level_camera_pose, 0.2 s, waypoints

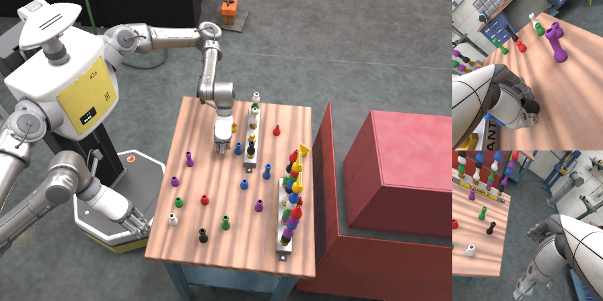R -280 933 389, 0 100 0, 88 0 -48, 104, tips 9 -10 133, 25 112 135, 7 113 135, -11 113 131. L -23 1177 798, 1 100 0, 3 0 100, 26, tips 15 -28 135, 26 -70 136, 7 -70 136, -11 -44 71. Base. Camera 1196, 0 83 55, 100 0 0
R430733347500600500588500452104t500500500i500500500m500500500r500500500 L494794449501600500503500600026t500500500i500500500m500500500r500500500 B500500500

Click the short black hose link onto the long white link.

L494794449501600500502500600011t500494498i500503500m500503499r500500499
